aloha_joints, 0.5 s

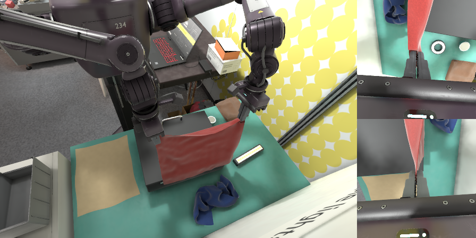R joints 128 12 -116 100 -60 24 94, 484 14 353, 17 9 -98, 98 -8 16, 2. L joints 134 55 -130 98 -75 19 34, 524 328 353, 16 -5 -99, -98 8 -16, 2. Torso joints 807. Base. Camera 743 -65 848, -50 30 -82, 44 90 6
[2.341, 0.962, -2.274, 1.718, -1.308, 0.337, 0.597, 0.02, 2.240, 0.211, -2.018, 1.754, -1.053, 0.421, 1.645, 0.02, 0.807, 0.000, 0.000, 0.000]

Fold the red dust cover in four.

[2.429, 1.235, -2.290, 2.016, -1.334, 0.156, 0.644, 0.01, 2.249, 0.222, -1.963, 2.000, -1.052, 0.239, 1.855, 0.00, 0.808, 0.000, 0.000, 0.000]
